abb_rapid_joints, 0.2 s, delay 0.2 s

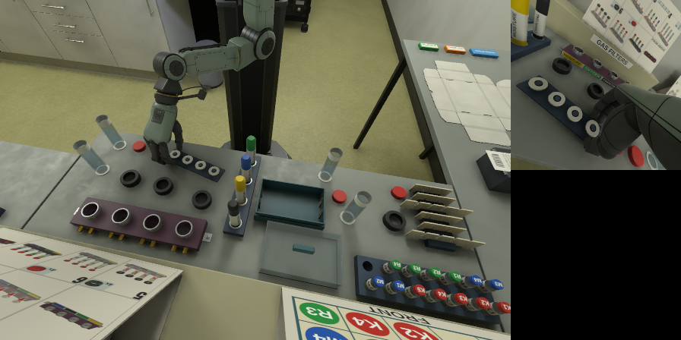R joints 50 -8 111 16 -70 -27, 407 -284 23, 0 0 -100, 91 -42 0, 42, tips 19 26 149, 30 87 150, 8 86 150, -13 49 80. Torso joints 755. Base. Camera 908 -61 622, -57 5 -82, 7 100 2
MoveAbsJ [50.4,-7.5,110.8,16.0,-69.9,-26.5], vmax, fine, tool0;
g_MoveTo 41.6;
Set_thumb [19.4,25.7,148.5];
Set_index [30.4,86.7,150.1];
Set_middle [7.8,86.0,149.7];
Set_ring [-13.2,48.6,80.0];
Set_torso [755.0];
Set_base [0.0,0.0,0.0];

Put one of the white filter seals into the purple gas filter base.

g_MoveTo 28.5;
Set_thumb [19.6,32.4,148.5];
Set_index [30.4,77.8,150.1];
Set_middle [7.8,78.6,149.7];
Set_ring [-13.2,48.2,79.8];
